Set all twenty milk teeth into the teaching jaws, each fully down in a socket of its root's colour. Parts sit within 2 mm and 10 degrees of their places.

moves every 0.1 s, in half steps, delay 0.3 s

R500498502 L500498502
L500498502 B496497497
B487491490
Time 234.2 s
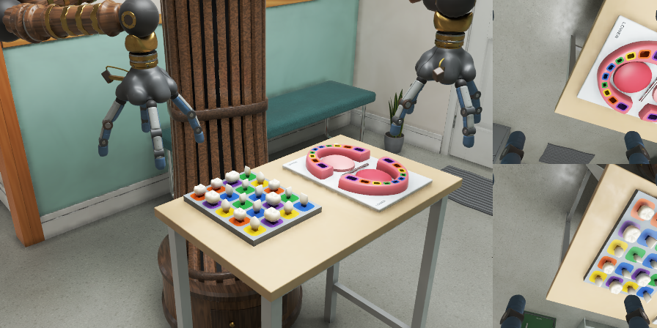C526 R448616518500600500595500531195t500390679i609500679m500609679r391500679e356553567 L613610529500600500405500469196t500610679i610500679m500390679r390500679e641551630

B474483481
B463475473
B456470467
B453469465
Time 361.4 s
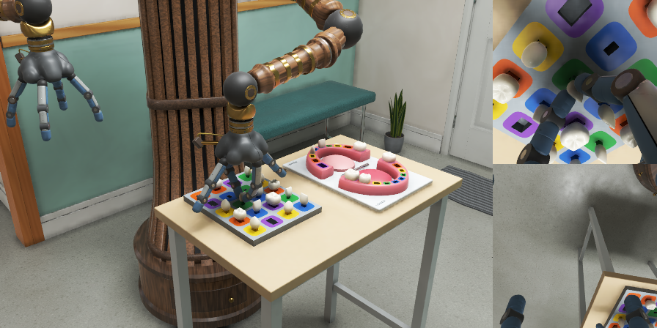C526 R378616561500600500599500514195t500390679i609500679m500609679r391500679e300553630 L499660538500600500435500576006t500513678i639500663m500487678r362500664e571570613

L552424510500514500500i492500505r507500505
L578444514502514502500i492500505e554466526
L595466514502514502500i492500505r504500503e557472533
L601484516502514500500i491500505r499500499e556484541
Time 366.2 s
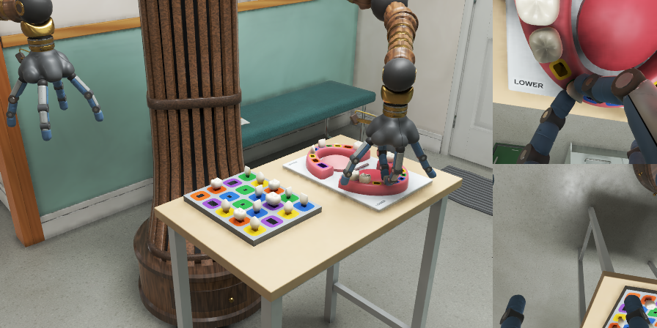C526 R378616561500600500599500514195t500390679i609500679m500609679r391500679e300553630 L595659553500600500488500599006t500513678i616500676m500487678r376500674e611560653

L490464497500508500500t500502499i501500500m500499499r504500503
L477450491500514500500t500503500i502500499m500497500r502500502
L451458478500518500500t500506501i514500492m500494501r489500493e489476463
L425470465500524500500t500505501i521500488m500494501r486500490e477482444
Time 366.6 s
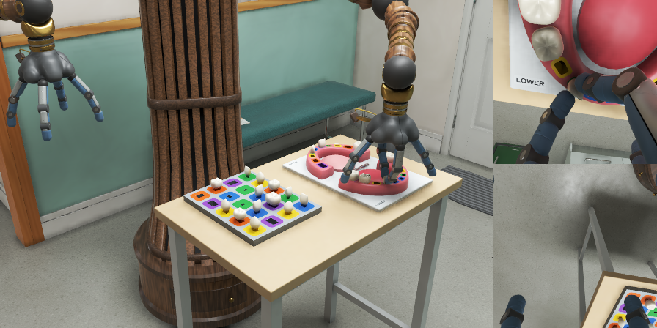C526 R378616561500600500599500514195t500390679i609500679m500609679r391500679e300553630 L595656553500600500489500599008t500514678i617500676m500486678r375500674e611560654

L414482458500526500500t500504501r481500486e466494436
L412492459500524500500t500502500i512500492e462498438
L412496459500524500500i510500492e458498437
L412496459500524502500r495500495e454502437
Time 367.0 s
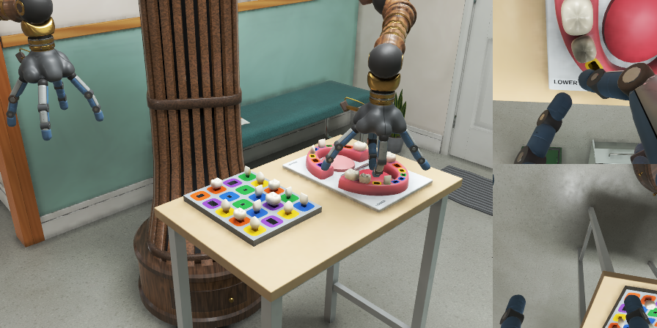C526 R378616561500600500599500514195t500390679i609500679m500609679r391500679e300553630 L582648547500600500505500600020t500520679i632500668m500481678r369500669e610555647

L412496459500524502500i506500495r496500496e450502438
L412498461500524500500e446504438
L412498459498526500500e442504437
L414500458498526500500e440502441
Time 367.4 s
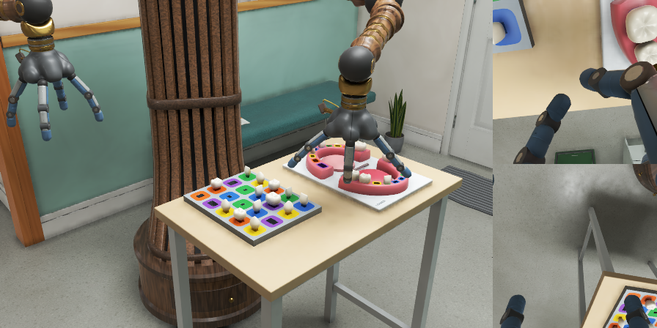C526 R378616561500600500599500514195t500390679i609500679m500609679r391500679e300553630 L563648537500600500524500597022t500521679i644500659m500479678r358500661e602554634

L414498460498524500500e436502440
L414498460498524500500e432502442
L412498459498524500500e426502443
L412498459498524500500e423500445
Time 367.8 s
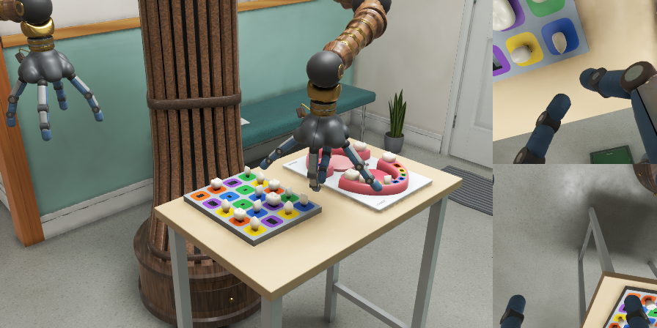C526 R378616561500600500599500514195t500390679i609500679m500609679r391500679e300553630 L541648526500600500544500590022t500521679i646500658m500479678r359500662e587554618

L414500460500524500500e417502448
L416502460500524500500e411504451
L421508464498524500500e414506458
L432514468498524500500e419506466
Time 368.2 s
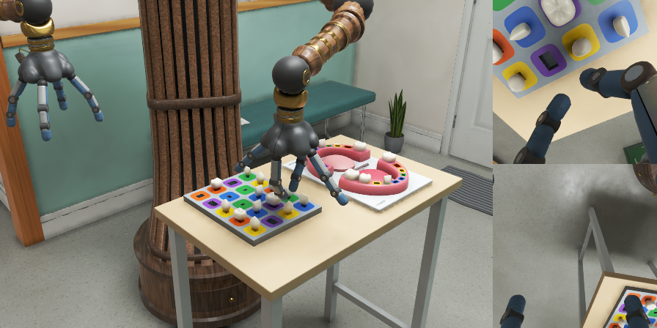C526 R378616561500600500599500514195t500390679i609500679m500609679r391500679e300553630 L524648517500600500558500581022t500521679i646500658m500479678r359500662e575554609

L455520479498522500500e439512479
L477522491498516500500
L492514497498508500500
hold
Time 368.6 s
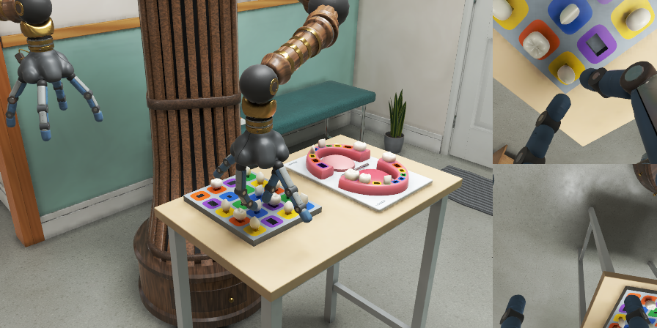C526 R377616561500600500599500514195t500390679i609500679m500609679r391500679e300553630 L507651509500600501574499567022t500521679i646500658m500479678r359500662e554555599

hold
hold
hold
hold
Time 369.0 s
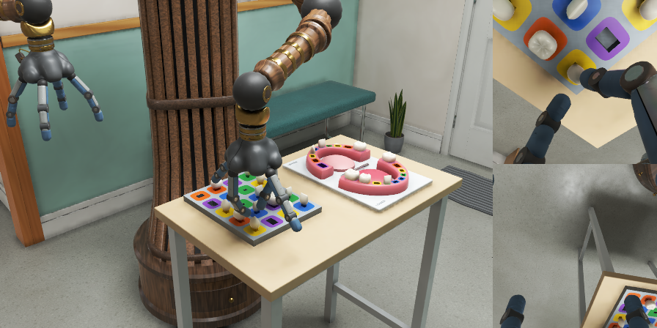C526 R378616561500600500599500514195t500390679i609500679m500609679r391500679e300553630 L505653508500600500576500565022t500521679i646500658m500479678r359500662e552556598

L502498504
L504498503
hold
hold
hold
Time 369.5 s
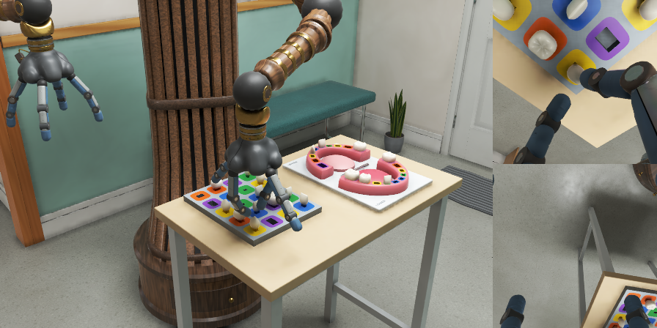C526 R378616561500600500599500514195t500390679i609500679m500609679r391500679e300553630 L506653508500600500576500565022t500521679i646500658m500479678r359500662e553556598

L502518502
L502538502
L502540502
L502528502
L502514504
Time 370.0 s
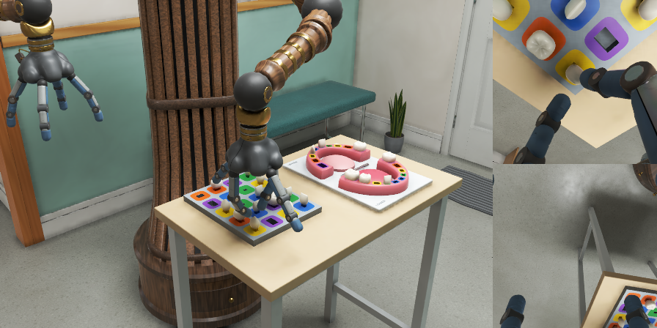C526 R378616561500600500599500514195t500390679i609500679m500609679r391500679e300553630 L506655508500600500576500565022t500521679i646500658m500479678r359500662e552557598

hold
hold
hold
L500500502t500495500m500504500
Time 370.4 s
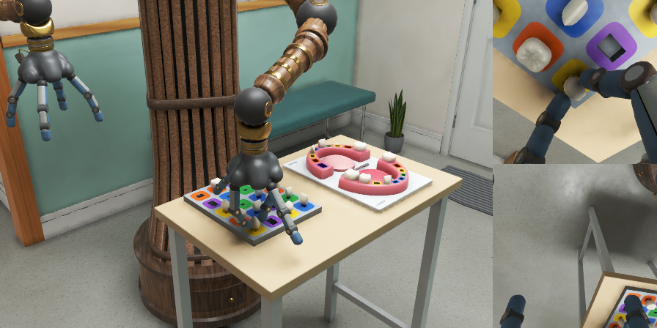C526 R378616561500600500599500514195t500390679i609500679m500609679r391500679e300553630 L506662508500600500576500565022t500521679i646500658m500479678r359500662e550561599

hold
L500500504t500495500m500504500
Lt500499500m500501500
Lt500497498i498500502m500506497r497500497
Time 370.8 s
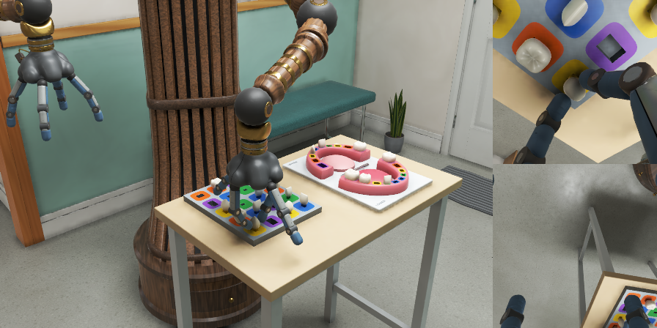C526 R378616561500600500599500514195t500390679i609500679m500609679r391500679e300553630 L506662508500600500576500565019t500519679i646500658m500481679r359500662e550561599

L502498502t500493495i494500505m500512493r501500500
L502490502t500490494i492500506m500515491r505500504
L500476504t500491495i492500506r506500505
L502454504498496500500i492500506m501513493r505500503e509476495
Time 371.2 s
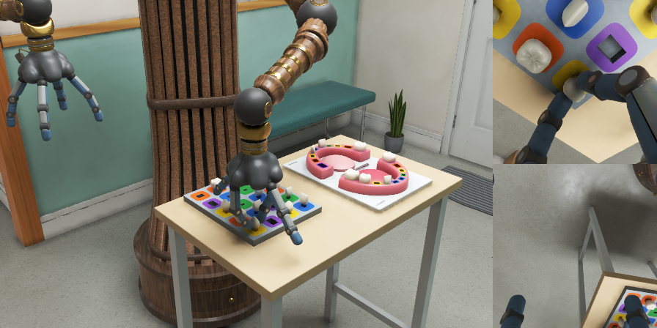C526 R378616561500600500599500514195t500390679i609500679m500609679r391500679e300553630 L506662508500600500576500565014t500517678i644500659m500483678r360500663e550562599

L507436505500490500500i492500505r504500502e516466496
L524426513500486502500i492500505r503500502e534464502
L543428525500484502500i492500505r508500505
L567444536500484500500i492500505r508500505
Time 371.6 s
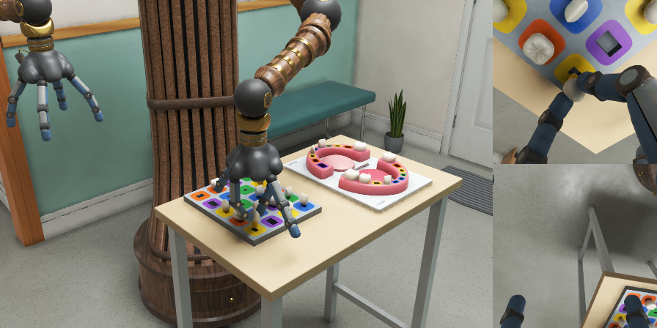C526 R378616561500600500599500514195t500390679i609500679m500609679r391500679e300553630 L506655508500600499575500567013t500516678i635500666m500483678r368500669e552559599

L580464544502484500500i492500504m500513493r505500503
L587482550502482502500i492500504r503500501e574498543
L589494549502482502500i493500504r502500501e570498546
L589498549502484500500e564500546
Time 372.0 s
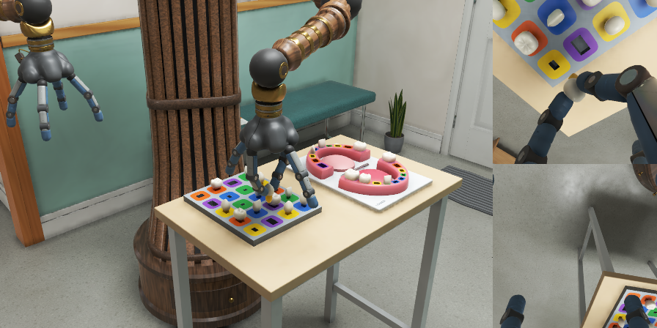C526 R378616561500600500599500514195t500390679i609500679m500609679r391500679e300553630 L519641515500600499565500576013t500516678i624500673m500483678r376500674e571551605

L589498547502484500500i496500502r504500502e561502551
L589500549502482500500r503500501e557502551
L589500549502482500500e553504552
L589500549500484500500r502500501e551502552
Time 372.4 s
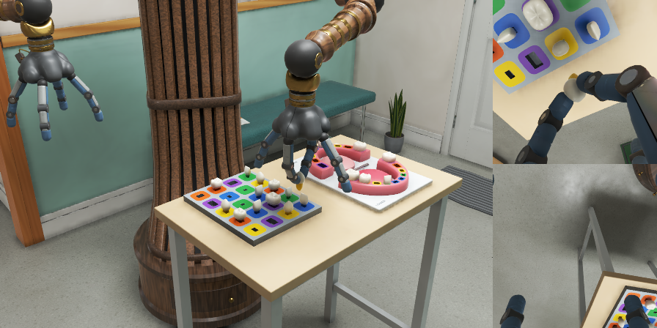C526 R378616561500600500599500514195t500390679i609500679m500609679r391500679e300553630 L536640524500600499556501583013t500516678i618500676m500483678r378500675e583551614

L587500550500484500500r503500501e549500554
L587498548502482500500e543500553
L587498548502482500500e539502554
L587500548500484500500e537502554
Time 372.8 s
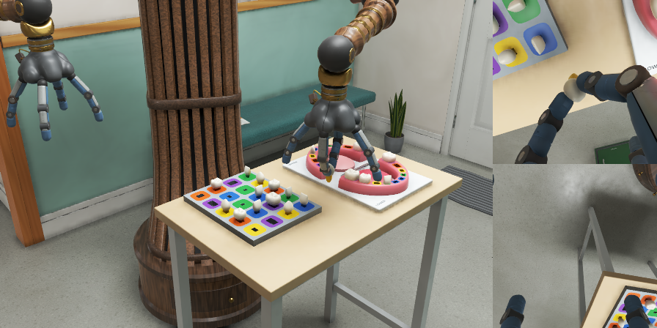C526 R378616561500600500599500514195t500390679i609500679m500609679r391500679e300553630 L555641535500600499544501590013t500516678i615500677m499483678r382500676e597551628

L587502548500484500500e535502554
L580504546502482500500e528502549
L570508542502482500500e521504542
L550512528500486500500e511510527
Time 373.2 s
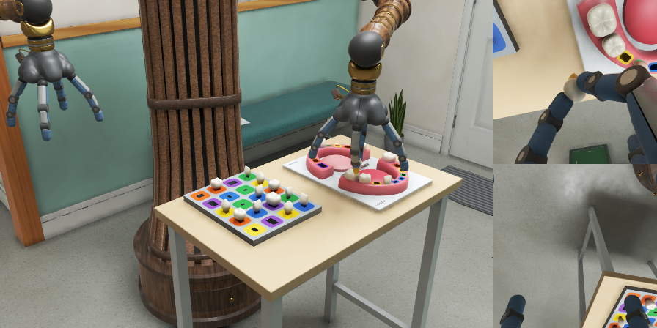C526 R378616561500600500599500514195t500390679i609500679m500609679r391500679e300553630 L577641547500600499530501595013t500516678i615500677m499483678r384500677e610550645

L530514516500490500500e504512514
L513508508500494500500e500504502
hold
L500498502
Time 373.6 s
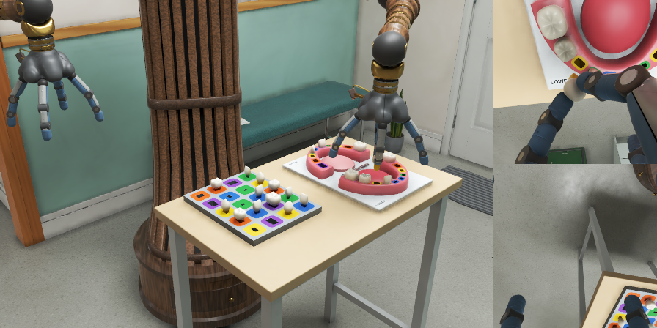C526 R378616561500600500599500514195t500390679i609500679m500609679r391500679e300553630 L588643553499600500520500598013t500516678i615500677m499483678r384500677e614552653

hold
L498500502
L498510502500504498500
L496520502500506498500
L496528502500504500500
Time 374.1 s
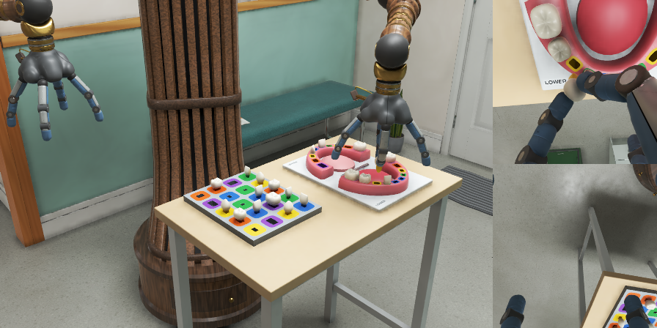C526 R378616561500600500599500514195t500390679i609500679m500609679r391500679e300553630 L589644553499600500519500598013t500516678i615500677m499483678r384500677e614552653

L498532502
L500528502
L500524502
L498524502
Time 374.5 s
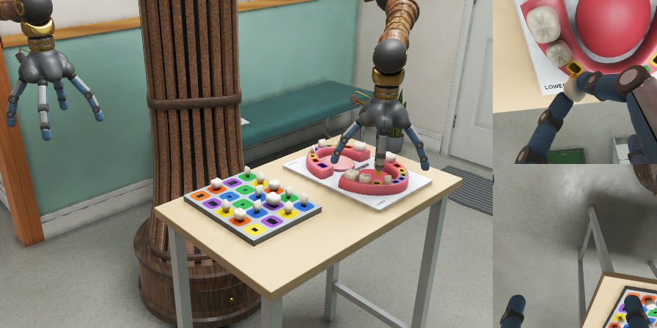C526 R378616561500600500599500514195t500390679i609500679m500609679r391500679e300553630 L589648553500600500521500598013t500516678i615500677m499483678r384500677e613554653

L498524502
L498524502
L498524502e490510487
L500518502
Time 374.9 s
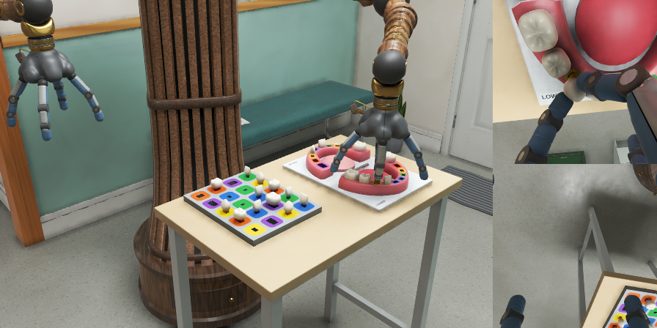C526 R378616561500600500599500514195t500390679i609500679m500609679r391500679e300553630 L589655553500600500521500598013t500516678i615500677m499483678r384500677e611559653

hold
hold
hold
L500502502t500495498m501506497
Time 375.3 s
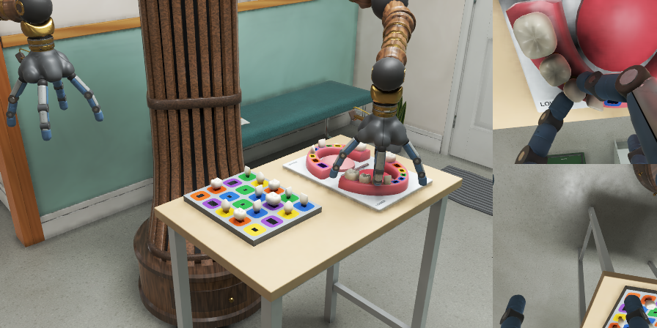C526 R378616561500600500599500514195t500390679i609500679m500609679r391500679e300553630 L589658553500600500521500598013t500516678i615500677m499484678r384500677e611559652

L500498502t500500501m500501500
L500492502t500501500m500499500
L498482502t500502499m500498499
L488464500500504500500m500498499
L473452497500510500500t500502500i506500497m500498500r494500497
